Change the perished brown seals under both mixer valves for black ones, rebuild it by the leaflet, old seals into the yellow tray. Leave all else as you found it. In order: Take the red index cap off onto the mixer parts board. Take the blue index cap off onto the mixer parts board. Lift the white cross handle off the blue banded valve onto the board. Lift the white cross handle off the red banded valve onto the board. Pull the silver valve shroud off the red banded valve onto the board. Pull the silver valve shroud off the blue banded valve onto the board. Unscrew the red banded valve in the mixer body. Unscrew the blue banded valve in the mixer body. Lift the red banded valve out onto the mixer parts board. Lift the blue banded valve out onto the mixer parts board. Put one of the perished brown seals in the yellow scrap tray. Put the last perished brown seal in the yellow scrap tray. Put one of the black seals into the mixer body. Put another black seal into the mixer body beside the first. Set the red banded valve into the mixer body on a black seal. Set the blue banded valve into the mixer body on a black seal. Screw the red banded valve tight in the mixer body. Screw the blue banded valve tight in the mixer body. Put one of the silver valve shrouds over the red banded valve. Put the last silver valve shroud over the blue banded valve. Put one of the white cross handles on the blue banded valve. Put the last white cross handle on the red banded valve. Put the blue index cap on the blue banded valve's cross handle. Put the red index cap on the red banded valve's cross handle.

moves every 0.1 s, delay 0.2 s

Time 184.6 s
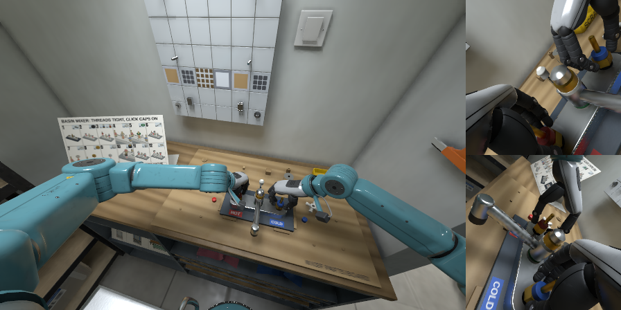C542 R543623323500600500420500559024t515527625i524566626m506567625e609577256 L506623333500600500446500416026t515473625i524433625m506432625e419570309

Rt500499500i500499500m500495500 Li500505500m500504500
Rt501507499i500496499m500498499 Li500502500m500504500
Rt502519495i498492497m500494497 Li499499500m500505500
Rt503528490i498487495m499490495 Lt500496499i499502499m500501499
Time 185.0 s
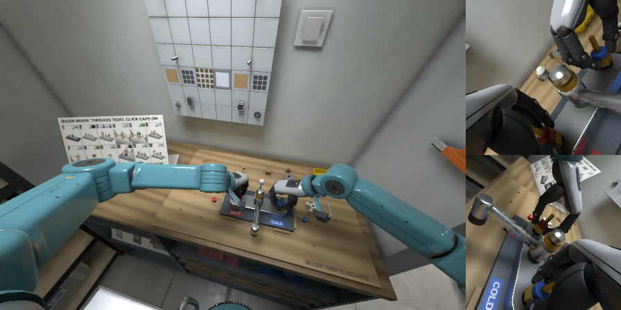C542 R543623324500600500420500559020t515527625i524563626m506563626e609577256 L506623333500600500446500416021t515472624i524437625m506436625e419570309

Ri497486495 Lt501485497i498508498m500505498
Rt503526490i497485495m499488495 Lt502482496i499509498m499506497
R500500501500502500500t504527490i497485495 L500500500500502500500t502482495i499509497m499508497
R500500501500517500500t504528489i497484494m500487494 L500501500500517500500t502482494i499510496m499508496
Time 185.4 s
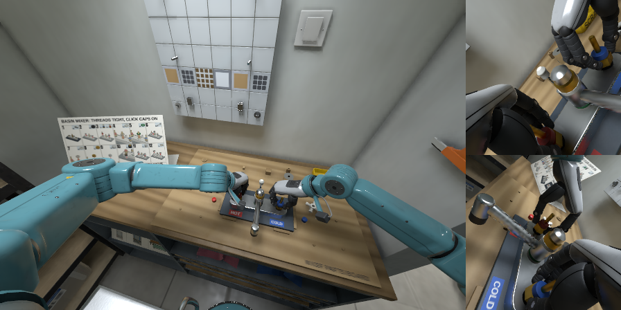C542 R543623323500600500420500559016t515531624i524562626m506562625e609577256 L506623333500600500446500416019t515472624i524437625m507437625e419570309

R500501500500535500500t504529488 L500501500500535501500t502481494i498511496m500510496e484480503
R500501500500544500500i497484494 L499501500499545501500t502480493i498511497
R500500501500546500500 L500501500499546500500t501478492i498512496m500511495e493472508
R501500501500543500500 L500501499499543499500t500475491i497514496m500512495
